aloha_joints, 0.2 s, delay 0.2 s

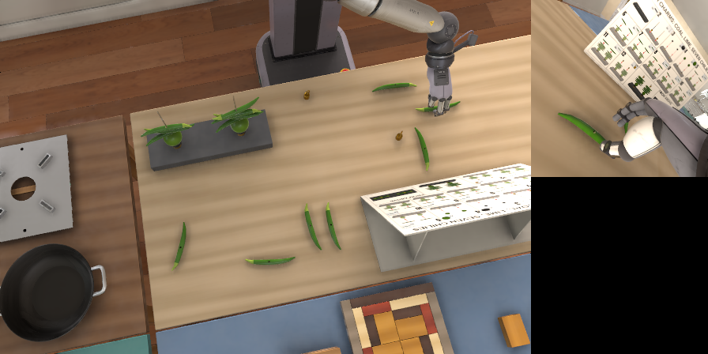R joints 105 -13 59 73 -109 -63 107, 531 191 48, 6 6 -100, 99 -14 5, 35, tips 13 16 105, 20 63 105, 5 63 105, -9 34 55. Torso joints 711. Base. Camera 984 -310 1109, -31 3 -95, 19 98 -3
[1.832, -0.228, 1.032, 1.278, -1.903, -1.099, 1.860, 0.43, 0.013, 0.016, 0.105, 0.020, 0.063, 0.105, 0.005, 0.063, 0.105, -0.009, 0.034, 0.055, 0.711, 0.000, 0.000, 0.000]

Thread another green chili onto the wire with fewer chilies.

[1.829, -0.224, 1.025, 1.286, -1.910, -1.094, 1.870, 0.39, 0.013, 0.019, 0.105, 0.020, 0.060, 0.105, 0.005, 0.060, 0.105, -0.009, 0.034, 0.055, 0.711, 0.000, 0.000, 0.000]
